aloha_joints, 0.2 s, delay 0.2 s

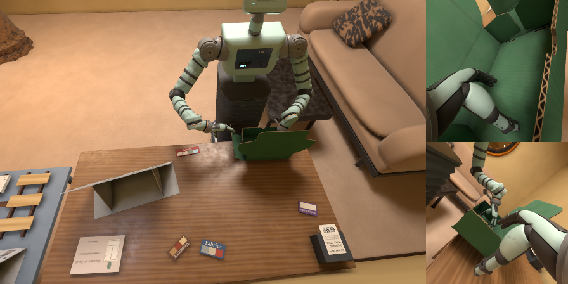R joints 24 42 -9 102 128 -95 -32, 428 -184 905, 2 38 -92, 4 92 39, 81, tips 12 -10 103, 18 89 104, 3 89 105. L joints 23 29 -32 108 51 -77 28, 450 102 779, 2 -1 -100, -78 63 -3, 81, tips 13 8 103, 18 -89 104, 3 -90 105. Torso joints 243. Base. Camera 1025 -322 1769, -54 7 -84, 10 99 2
[0.407, 0.507, -0.559, 1.888, 0.898, -1.338, 0.480, 1.00, 0.013, 0.008, 0.103, 0.018, -0.089, 0.104, 0.003, -0.090, 0.105, 0.424, 0.741, -0.152, 1.787, 2.230, -1.653, -0.564, 1.00, 0.012, -0.010, 0.103, 0.018, 0.089, 0.104, 0.003, 0.089, 0.105, 0.243, 0.000, 0.000, 0.000]

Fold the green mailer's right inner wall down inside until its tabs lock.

[0.413, 0.501, -0.569, 1.862, 0.904, -1.343, 0.476, 1.00, 0.013, 0.006, 0.104, 0.018, -0.089, 0.104, 0.005, -0.086, 0.107, 0.341, 0.699, -0.064, 1.627, 2.417, -1.705, -0.776, 1.00, 0.013, -0.011, 0.103, 0.018, 0.089, 0.104, 0.003, 0.089, 0.105, 0.243, 0.000, 0.000, 0.000]
